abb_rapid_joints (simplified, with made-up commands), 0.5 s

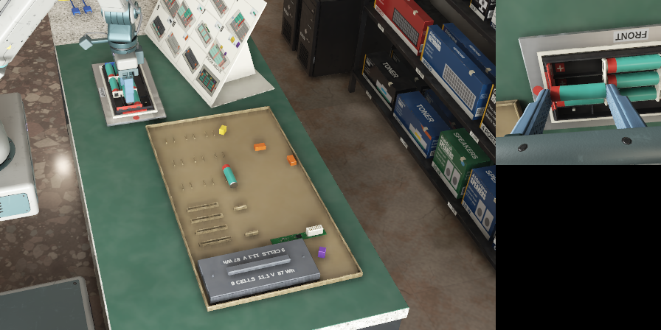R joints 10 37 48 123 -45 39 -111, 423 200 59, 0 0 -100, 1 100 0, 64. Torso joints 549. Base. Camera 219 -1300 1105, 25 71 -65, 95 -30 4
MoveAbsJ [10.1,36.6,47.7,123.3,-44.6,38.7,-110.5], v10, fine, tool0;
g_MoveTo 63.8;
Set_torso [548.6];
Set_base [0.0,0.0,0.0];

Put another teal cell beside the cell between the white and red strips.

MoveAbsJ [8.5,37.9,45.8,123.5,-46.5,37.2,-108.9], v30, fine, tool0;
g_MoveTo 54.0;
Set_base [0.1,0.0,0.0];
